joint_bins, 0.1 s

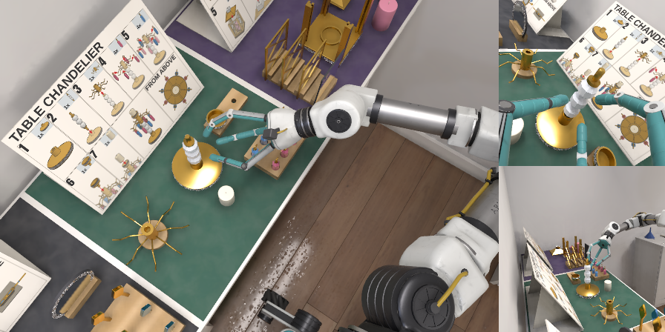R joints 114 111 -122 122 -64 27 -137, 502 -331 150, 74 48 -48, 55 -83 1, 44, tips 0 -29 199, 25 14 199, -25 14 198. Torso joints 277. Base. Camera 227 -51 1078, 19 -28 -94, -84 -54 -1

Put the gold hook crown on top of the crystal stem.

127 116 142 127 122 146 134 34 128 136 125 118 122 125 138 122 125 128 128 128 128
